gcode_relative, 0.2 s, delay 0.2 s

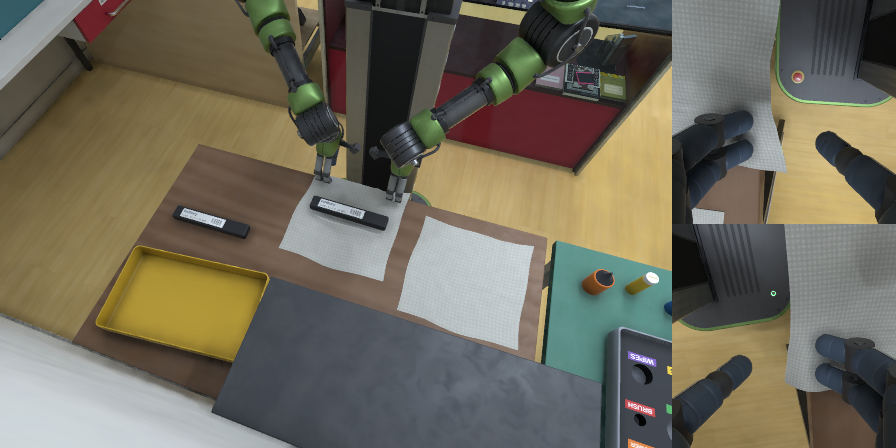R 145 -110 14, 9 -1 -100, 99 -5 9, 45, tips 0 -32 146, 12 30 146, -12 30 147. L 154 84 14, 9 0 -100, -99 5 -9, 44, tips 0 31 145, 12 -30 146, -12 -29 147. Base. Camera 763 120 902, -45 -16 -88, -29 96 -2

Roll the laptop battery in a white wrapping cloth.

T1 G91 G1 X0.4 Y-0.3 Z-3.2 A-0.7 B-6.3 C0.0 S44.1
T2 G91 G1 X0.3 Y0.0 Z-4.1 A-0.2 B-6.0 C0.1 S44.3
